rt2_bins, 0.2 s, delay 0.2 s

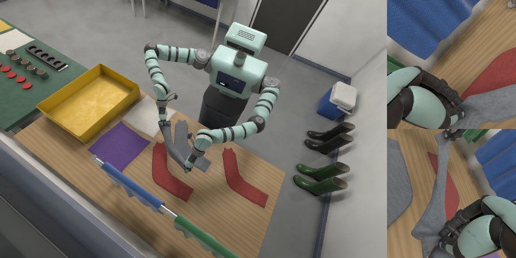R 548 -232 942, 1 0 -100, 88 47 0, 0, tips 13 35 103, 19 45 105, 5 44 104. L 714 19 941, 0 0 -100, -100 7 0, 0, tips 15 -36 103, 20 -47 105, 4 -47 104. Base. Camera 1019 109 1832, -50 -16 -85, -46 88 10

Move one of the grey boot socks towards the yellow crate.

0 126 129 122 128 128 130 255 128 128 128 128 128 128 128 128 128 126 129 122 127 128 130 255 128 128 128 128 128 128 128 128 128 128 128 128
